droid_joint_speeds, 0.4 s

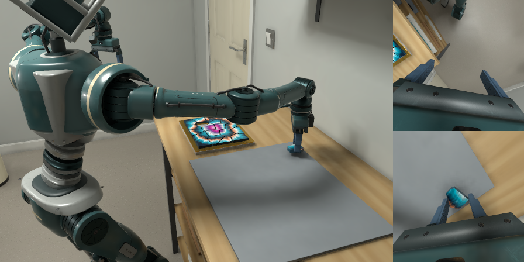R joints 80 49 -83 46 -94 85 -123, 560 -489 47, 0 0 -100, 87 49 0, 46. L joints 113 63 -87 121 -69 104 -106, 353 254 258, 0 0 -100, -23 97 0, 110. Torso joints 406. Base. Camera -420 -891 619, 67 59 -45, 65 -76 -4

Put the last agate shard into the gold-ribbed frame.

[0.09, 0.07, -0.06, 0.71, 0.02, 0.10, 1.85, 0.62, 0.00, 0.00, 0.00, 0.00, 0.00, 0.00, 0.00, 0.00, 0.001, 0.000, 0.000, 0.000]
